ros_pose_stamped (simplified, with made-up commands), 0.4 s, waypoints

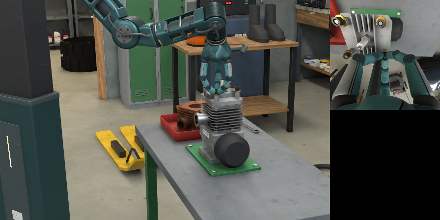R 297 -431 258, 0 0 -100, -93 -38 0, 9, tips 0 -13 151, 10 6 151, -11 7 152. Base. Camera -1030 -1163 664, 78 55 -30, 57 -82 -3
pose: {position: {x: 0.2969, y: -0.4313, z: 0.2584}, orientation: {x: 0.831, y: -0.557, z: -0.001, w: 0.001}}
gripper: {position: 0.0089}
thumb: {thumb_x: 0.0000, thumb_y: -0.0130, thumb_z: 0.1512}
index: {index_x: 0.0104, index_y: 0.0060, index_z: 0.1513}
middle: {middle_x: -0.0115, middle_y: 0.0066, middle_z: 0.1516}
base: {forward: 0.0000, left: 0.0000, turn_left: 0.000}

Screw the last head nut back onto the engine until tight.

pose: {position: {x: 0.2971, y: -0.4317, z: 0.2581}, orientation: {x: 0.738, y: -0.675, z: -0.001, w: 0.000}}
gripper: {position: 0.0000}
thumb: {thumb_x: 0.0000, thumb_y: -0.0079, thumb_z: 0.1489}
index: {index_x: 0.0024, index_y: 0.0015, index_z: 0.1472}
middle: {middle_x: -0.0025, middle_y: 0.0016, middle_z: 0.1470}
